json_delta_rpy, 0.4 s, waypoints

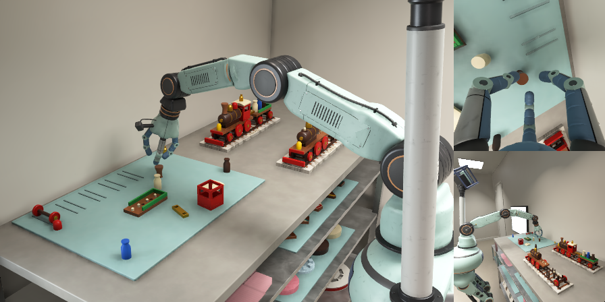R 751 -71 80, 33 4 -94, 58 -79 17, 39, tips 0 -27 147, 24 14 147, -24 14 147. Base. Camera -183 981 683, 50 -78 -39, -84 -54 1

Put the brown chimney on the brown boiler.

{"arm": {"position": {"x": 4.2, "y": 0.1, "z": -20.5}, "rotation": {"roll": 0.5, "pitch": 0.1, "yaw": 0.5}, "grip": 0.23, "thumb": {"thumb_x": 0.0, "thumb_y": 5.0, "thumb_z": 0.0}, "index": {"index_x": -4.0, "index_y": -2.0, "index_z": 0.0}, "middle": {"middle_x": 4.0, "middle_y": -3.0, "middle_z": 0.0}}}
